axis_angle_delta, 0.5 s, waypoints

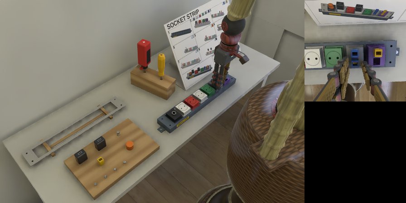R 414 -13 64, 1 0 -100, 29 -96 0, 30. Base. Camera -268 649 879, 62 -31 -72, -44 -90 0

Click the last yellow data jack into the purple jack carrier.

position: 0.6 3.2 4.1
base: 0.0 0.0 0.0
